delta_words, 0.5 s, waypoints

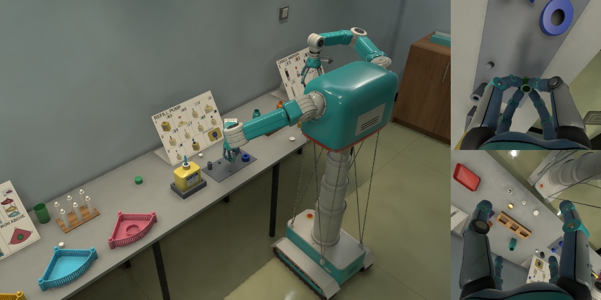R 451 1014 2010, -1 100 -1, -80 -1 -60, 126, tips 0 -73 123, 72 0 123, 0 72 123, -72 0 123. L -6 1320 1695, -1 100 -1, 93 1 38, 15, tips 0 15 121, 16 0 122, 0 -14 121, -16 0 122. Base. Camera 1396, -2 60 80, 100 3 0

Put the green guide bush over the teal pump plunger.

R right 0t500500500m500500500r500500500 L left 134 up 113 near 85 tipaway 0 close 15t500497499i492500497m500505497r507500497
